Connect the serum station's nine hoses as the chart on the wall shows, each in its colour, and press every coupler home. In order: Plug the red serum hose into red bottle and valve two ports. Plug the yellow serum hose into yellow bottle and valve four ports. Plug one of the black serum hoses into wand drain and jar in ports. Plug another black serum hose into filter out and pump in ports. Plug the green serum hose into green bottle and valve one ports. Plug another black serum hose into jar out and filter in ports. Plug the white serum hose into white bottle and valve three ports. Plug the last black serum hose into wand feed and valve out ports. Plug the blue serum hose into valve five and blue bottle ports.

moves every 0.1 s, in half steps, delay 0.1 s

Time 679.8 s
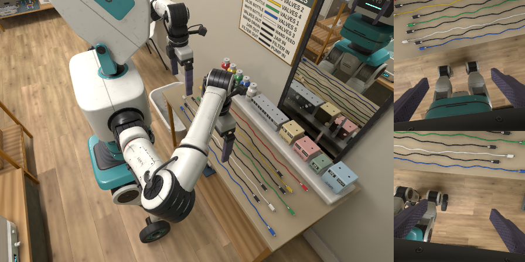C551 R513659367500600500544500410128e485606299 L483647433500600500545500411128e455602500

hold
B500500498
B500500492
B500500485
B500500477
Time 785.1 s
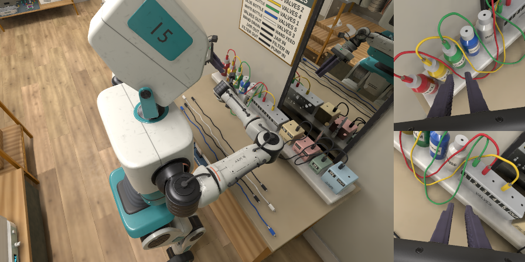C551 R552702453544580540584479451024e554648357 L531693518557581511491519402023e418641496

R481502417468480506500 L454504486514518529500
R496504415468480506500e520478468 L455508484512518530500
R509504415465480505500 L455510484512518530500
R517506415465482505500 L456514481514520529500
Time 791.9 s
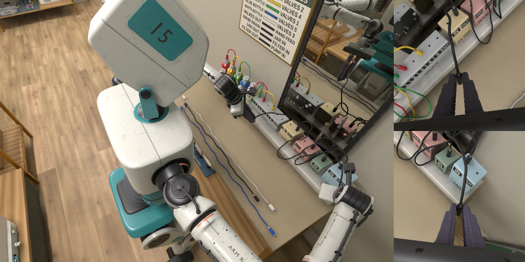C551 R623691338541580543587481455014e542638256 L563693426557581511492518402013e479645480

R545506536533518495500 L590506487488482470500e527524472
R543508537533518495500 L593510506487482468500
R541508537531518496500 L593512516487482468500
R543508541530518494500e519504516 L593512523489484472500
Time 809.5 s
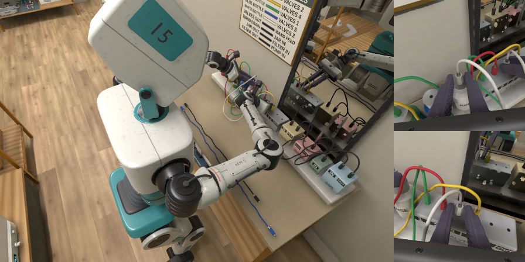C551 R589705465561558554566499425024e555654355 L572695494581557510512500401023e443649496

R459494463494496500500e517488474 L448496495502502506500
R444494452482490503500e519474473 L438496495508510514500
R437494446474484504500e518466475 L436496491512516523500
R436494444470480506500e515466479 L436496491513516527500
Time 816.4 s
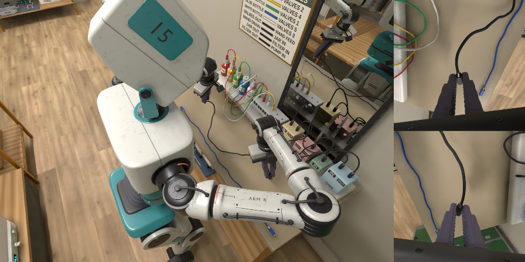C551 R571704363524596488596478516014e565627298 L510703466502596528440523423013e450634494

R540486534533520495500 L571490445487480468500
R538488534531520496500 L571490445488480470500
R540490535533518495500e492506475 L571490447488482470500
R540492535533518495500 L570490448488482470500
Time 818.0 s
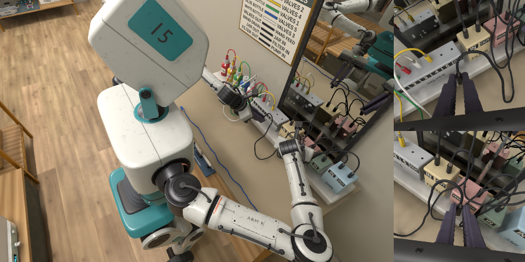C551 R605699393548570553580490441014e562643284 L575698432570569519517510402013e482649478

R541506537526516496500e506528519 L582512532489484474500
R543504543516510498500e511524539 L576510528493490483500
R544506545e514512546 L567506522
R537504537e513502542 L551502518
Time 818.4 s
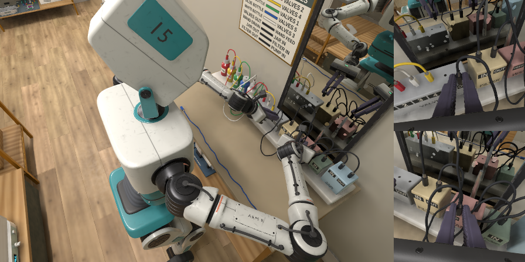C551 R614701402555558560573500432014e563649289 L593701438578558524529500404013e485656473

R526500526e508500531 L534500514
R512500513e504502516 L518500508
R502500504502500499500e502500504
hold
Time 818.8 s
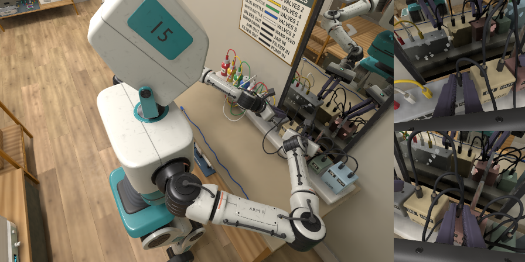C551 R620701408556558560573500432014e565649296 L602701441579557524529499404013e488655470

hold
R500500500
hold
hold
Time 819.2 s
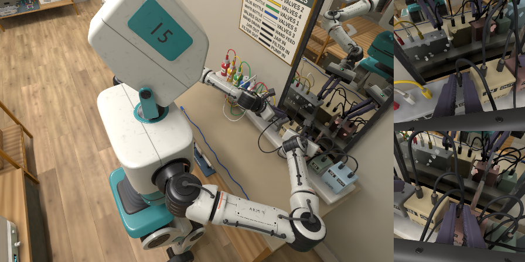C551 R620701408556557560573500432014e565649296 L602701441579557524529500404013e488656470

hold
hold
R500502500 L501502502
R499504498 L499506503
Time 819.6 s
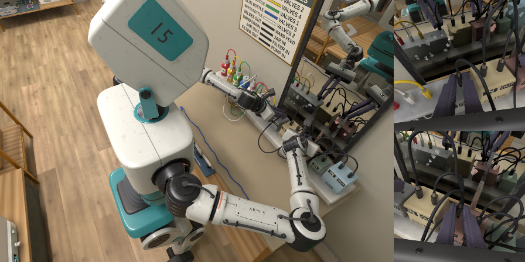C551 R620701408556557560573500432014e565649296 L601701441579557524529500404013e488656470

R500508500 L498510501
R500510500 L500512500
R500512500 L500512500
R500516500 L499514503
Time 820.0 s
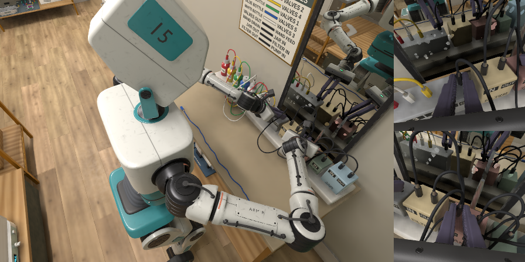C551 R620702408556557560573500432014e565650296 L601702441579557524529500404013e488657470

L501514502
R500512500
hold
hold
R500520500 L501518502
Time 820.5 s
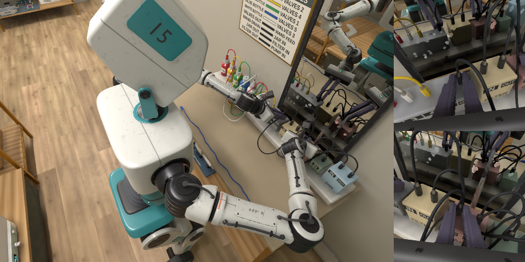C551 R620703408556556560573500432014e565651295 L601704441579556524529500404013e488658470

R500530500 L501528502
R500536500 L501534502
R500540500 L501540502
R500534500
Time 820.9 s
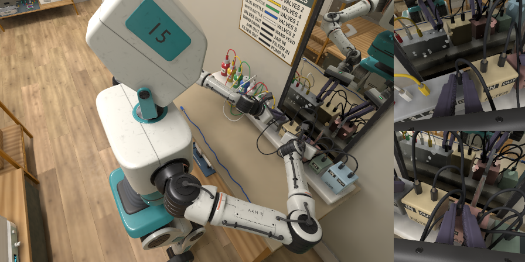C551 R620705408557555561573500432014e565653296 L601705441580555524529500404013e488659469

hold
R500524500 L501522502499500507500
R500512500 L501510502
R500506500 L501504502
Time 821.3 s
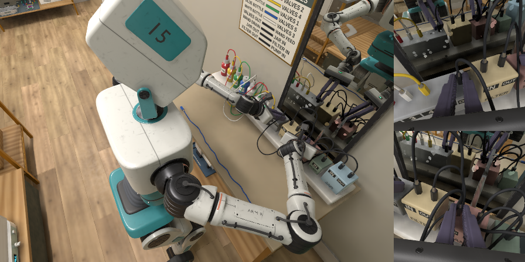C551 R620705408557555561573500432014e565653295 L601705441580555524529500404013e488659469

R500502500 L501500502
R500500500
hold
hold
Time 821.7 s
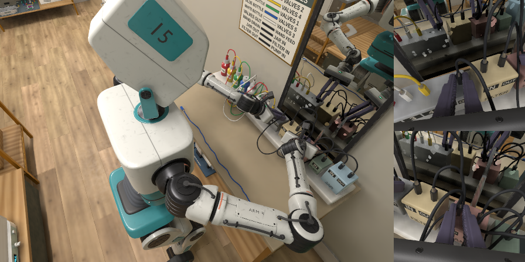C551 R620705408556557560573500432014e565652296 L601705441579557524529500404013e488659469

R500500500498500501514 L499498503500500500515
R500500500498500501510 L499498503500500500510
R500500500500500500500
hold
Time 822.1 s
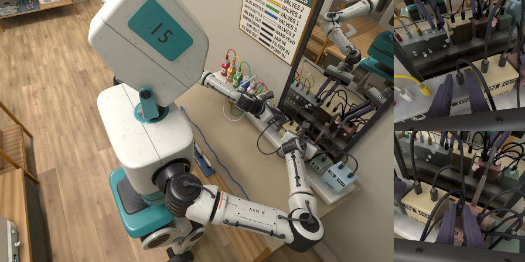C551 R620705408556558560573500432014e565651296 L601705441579557523529499404026e488659470

hold
hold
hold
hold
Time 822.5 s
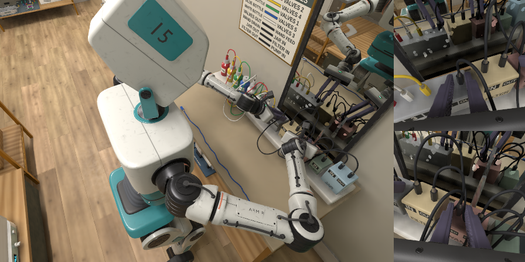C551 R620705408556557560573500432024e565652296 L601705442579557524529500404023e488658470

R492500490 L490500496e498492505
R477498475 L468498489
R463496461494496500500 L444494484503504507500
R453494454482490503500e492468464 L425494479508510519500
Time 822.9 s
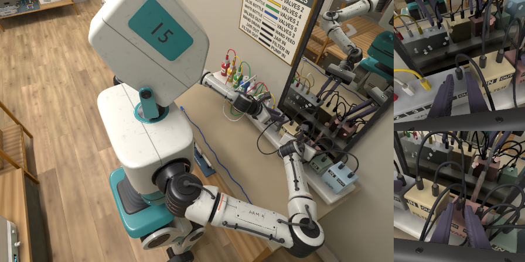C551 R617704404556558560573500432024e564652293 L596704440579557523528500404023e487658471

R452494450474484504500e494450468 L417492475511516526500
R452496450469482504500e493456473 L411494473512520530500
R452496450467480505500e493464477 L410496476512520530500
R452496450467480505500e492464481 L411496478513520532500e491480510
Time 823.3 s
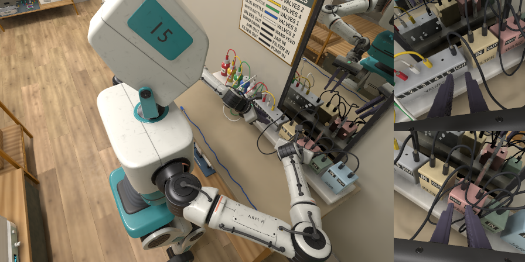C551 R606703393548570553581489442024e562644285 L578703434570569519515512402023e482652477

R454496450467480505500 L412496484513520532500e487462516
R454496450467480505500 L409498494513520532500
R453498448467482505500 L410498506513520532500
R457498446467482505500 L409502515511520532500
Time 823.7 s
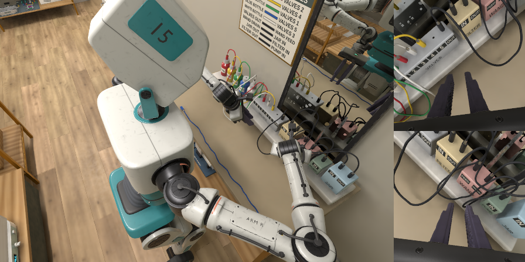C551 R596702382539582541588479458024e560637281 L559702432555581517496523403023e479644481

R460500445467480505500 L414502528511518532500
R462502444467480505500 L418504537513520532500
R463504441465482505500 L420506543513520532500
R465504441465482505500 L421508549513520532500e459476521
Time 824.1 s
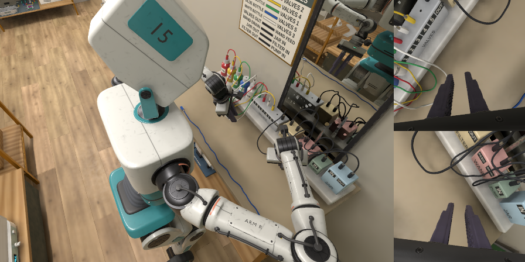C551 R589702372533590528593474475024e559634278 L542702437541590517479528406023e471639486

R471506438467482505497e497482497 L423508550513520532497
R472508436467482505500 L423508549513518532500
R474508437467482505500 L423508550513518532500
R476512436467482505500 L423508550513520532500
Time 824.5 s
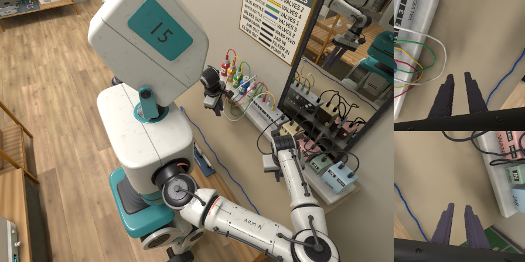C551 R581703356527596507596473497021e558631277 L523704449520596522456529415020e462635491

R478510435467482505500 L424508548512520530500
R478510435467482505500 L424508548512518530500
R477512438469482504500 L423508550512518530500
R477518438469482504500 L423508550513518532500
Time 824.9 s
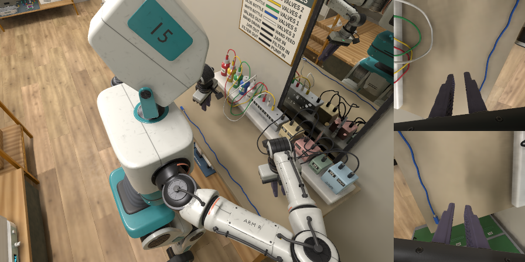C551 R576706342525596487596478517021e558630277 L506706459502596529438524425020e454634493

R478524440467482505500 L424510548513520532500
R480530441467482505500e507502512 L426518547514520529500
R483538447467480505500e511504517 L430532546514518529500
R483544453469480504500 L435544542512518530500
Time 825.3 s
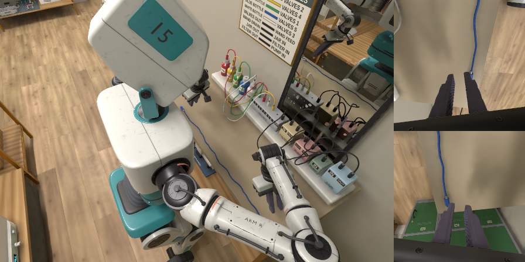C551 R572712329525591468593487535021e558631277 L490709470486591538423515437020e446635495

R485548463471484503500 L449552534511518528500
R489546474475486502500 L465554525510516524500
R495538483481490501500 L478546515509512518500
R496528491488492503500 L486534508507508512500e524514495
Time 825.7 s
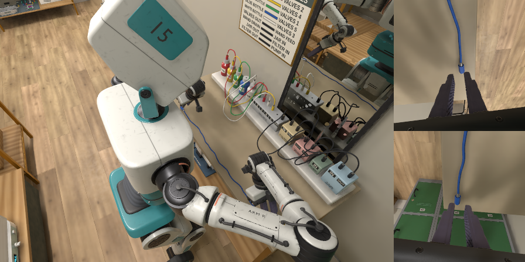C551 R569722322528584453588497548021e562635284 L480720477474584548414503449020e446640496

R498516494492496501500 L493522503503504507500e514502498
Le504498500
R500500500500500500500
L500500500
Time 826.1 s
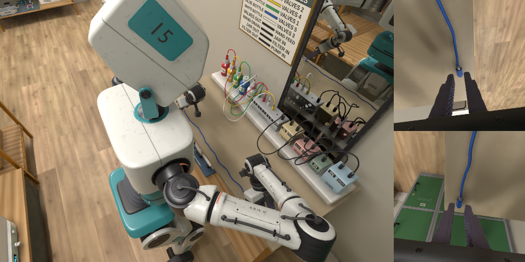C551 R569724321529581450587500550021e563637288 L478724477472582550413500451020e449642495

hold
R503508497 L497508503
R506520489501498502500 L494520511
R509528485 L492530516500498500500
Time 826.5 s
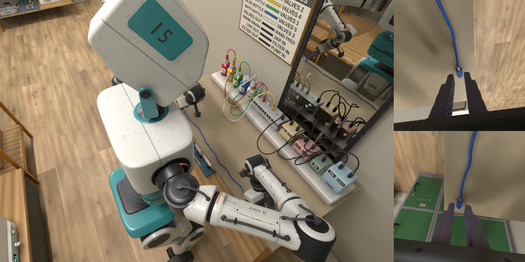C551 R569726320529582450587500550021e563637288 L478726478472582550413500451020e449642495

R507530486 L490530517
R506524489 L492524512
R504518494e501500502 L498518505
R501510497 L501510502
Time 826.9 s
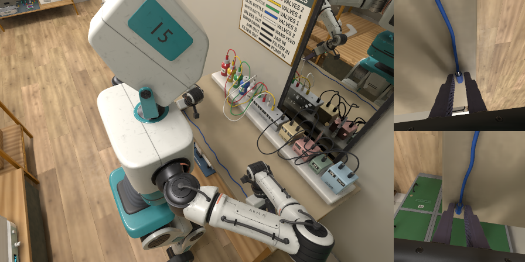C551 R571731317529582450586501551021e563640286 L476731481471582550413500450020e447645495

L500504500
hold
R500504500500498500480 L500504500499500498480
hold
hold
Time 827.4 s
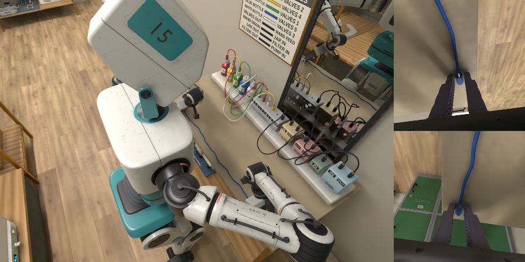C551 R571732317529582451586500551020e563639286 L476732481472582550413500450020e447645495

L503504503500500500500
hold
hold
hold
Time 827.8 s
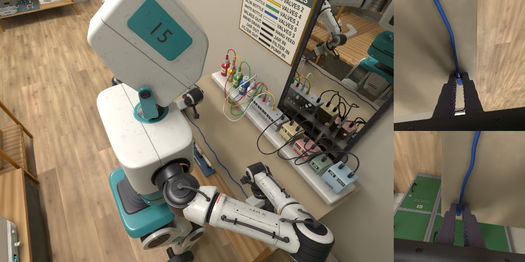C551 R571732317530582451586500551014e563639287 L476732481471582550413500450013e447645495

R498480505 L504480500
R496452512503502501500 L511456500499500498500
R495426524513510499500 L514438498495492489500
R495414535522516495500 L519432499490486480500
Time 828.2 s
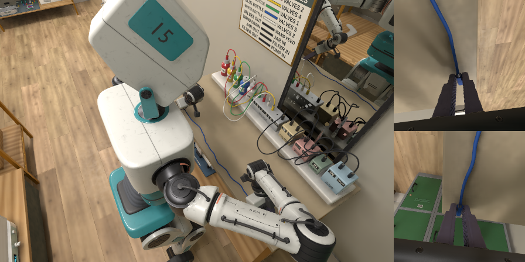C551 R571727319529582451586500551014e562637285 L477728481472582550413501450013e446643496

R497416551528518495500 L525432503488484475500
R497428566530520494500 L528438506487482473500
R496448579530522494500e504472516 L534444510486482471500
R495464588531520496500e509476527 L540446514486482471500
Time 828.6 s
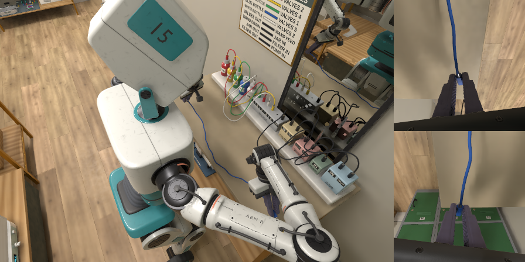C551 R569710329527590465592488538014e560631280 L482713481482590539421511440013e434637497

R497476594533520495500 L545452514488482470500
R497486594533520495500 L548458517489482472500
R495490595533520495500 L551462520487480473500
R495490595533520495500 L554468521486482471500
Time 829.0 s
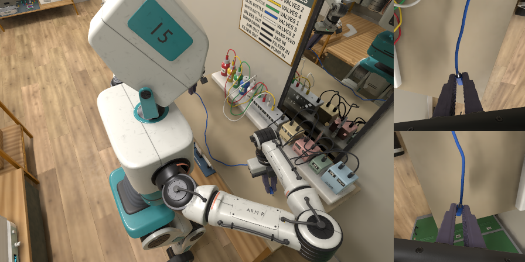C551 R568704349526595483596478519014e562627287 L492702485498596529434521428013e425635496

R495490595533520495500 L555472523488482470500
R494490593532520494500e511496537 L555472523488482470500e481494497
R496490592532520494500e509498539 L555474523486482471500
R496490590533520495500e508498536 L555476523486482471500
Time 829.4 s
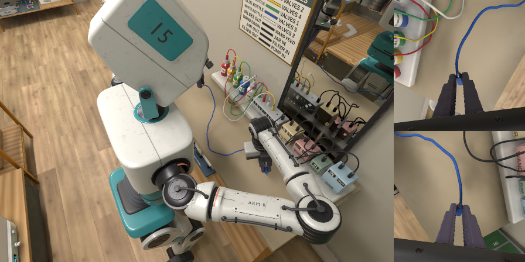C551 R567701370528596501596472497014e565627296 L504695490515597520450525417013e421634496

R496490590535520495500e507504538 L554478521488482470500
R496488592534520493500 L554480521488482470500
R494490591533520495500 L554482521488482470500
R494490591533520495500 L557486522487482468500
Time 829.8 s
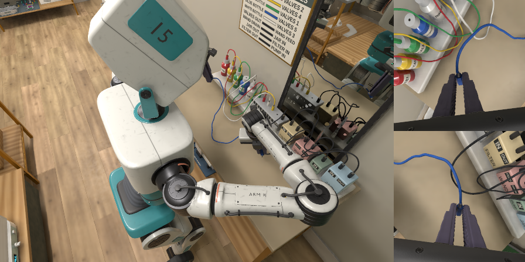C551 R566699390534592520593471475014e566628306 L516690495534593514467526409013e419634496

R496492590532520494500 L556490521488482470500
R499492589532518494500 L555492519486482471500
R510494589533518495500e499516550 L556496516486482471500
R520498587535520495500 L556500516488482470500
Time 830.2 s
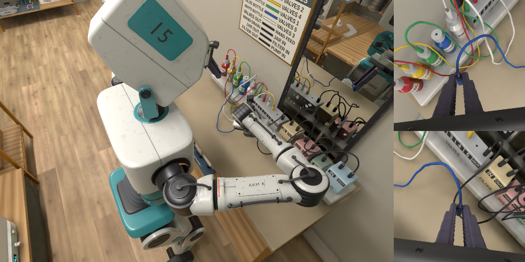C551 R565697410541584535586476455014e567632318 L528688499552585511486521403013e418636496

R535504581534520493500 L556504516488482470500
R547506574532520494500 L556506516488482470500
R560510564532520494500 L556508516488482470500
R569512558532520494500e496540521 L555508514486482471500e515510505
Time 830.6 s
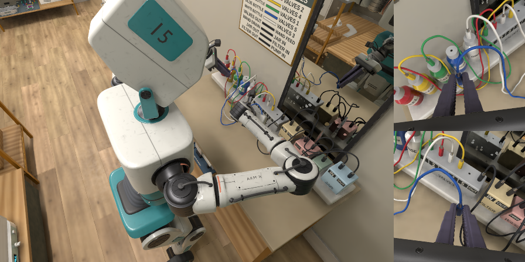C551 R570697426550574546578484440014e567638328 L539688503566575512501514401013e420639496

R573512557532518494500e494538522 L557508513486482471500e519508505
R574512554528516495500 L560506515489484474500
R565512549518510497500 L562508514494490485500
R558506543 L563504511
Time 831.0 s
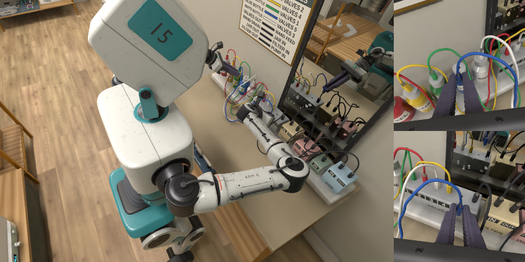C551 R587700441560559554567499426014e565647333 L553690506579559515518501402013e425641497

R544502534 L551502508
R531500522 L535500505
R516500508 L517500504
R505500502
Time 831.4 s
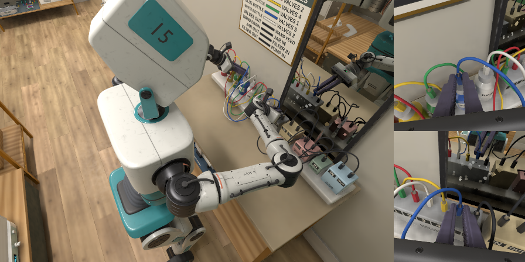C551 R596701449561557554566501425014e563649338 L564691508580557516519500402013e435643497

L500500500
hold
hold
hold
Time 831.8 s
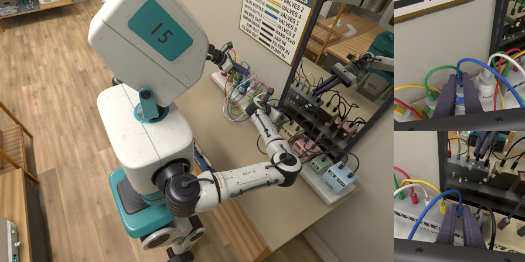C551 R597701449561557555566501425014e563649339 L565691509580557516519500402013e436643497

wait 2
R502502499 L499502498
R501504497e501492502 L499504498
R501508497e500496504 L499508498
R500510500 L499510498
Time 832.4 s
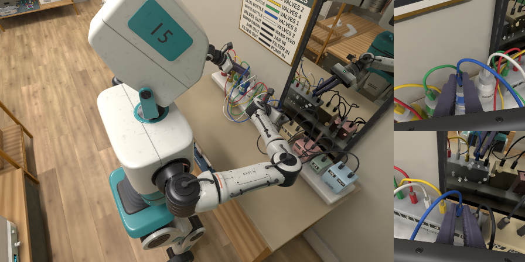C551 R597702449561557554566501425014e563649339 L565692508580557516519500402013e436643497

R500514500 L500514500
R499516498 L499516498
hold
R500512500 L499512498
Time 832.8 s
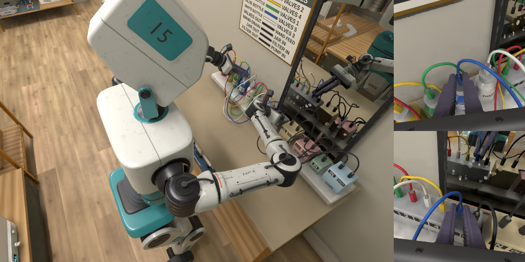C551 R597703449562556555566501425014e563650339 L565693508581556516520501402013e436643497

hold
hold
R502520499 L499520498
R502530499 L499530498
R502536499 L499538498
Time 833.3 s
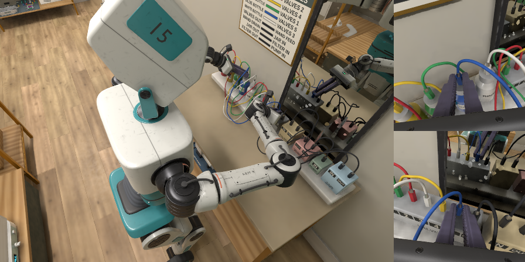C551 R597704449562556555566501425014e563651339 L565694508581556517520501402013e436644497

R502540499 L499542498
L499536498
L500534500
R502524499 L500524500
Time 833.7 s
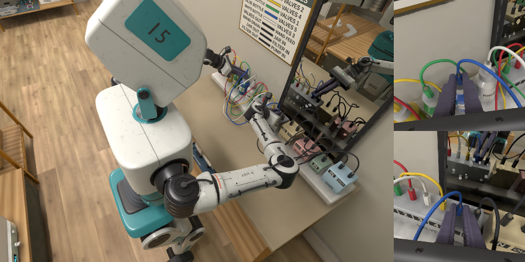C551 R597705449563554556566501425014e563652339 L564695508582554517520501402013e436645497

R501514497 L499514498
R501506497 L499506498
R501502497 L499502498
hold
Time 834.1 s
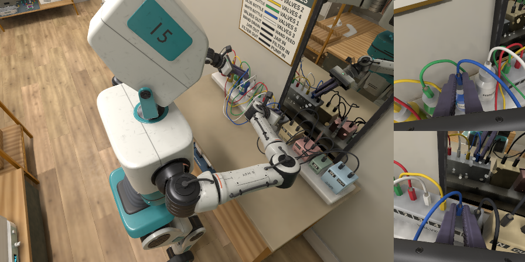C551 R597705449562556555566501425014e563652339 L565695508581556516519501402013e436645497

R501502497498502501500
hold
hold
R499502498498500501514 L499502498498500501514
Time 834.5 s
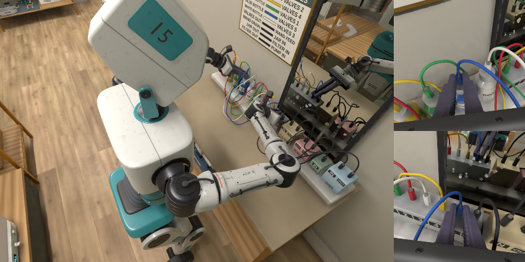C551 R597705449562557555566501425014e563651339 L565695508581557516520500402013e436644497

R499502498498500501510 L499502498498500501510
hold
hold
hold
R500498500
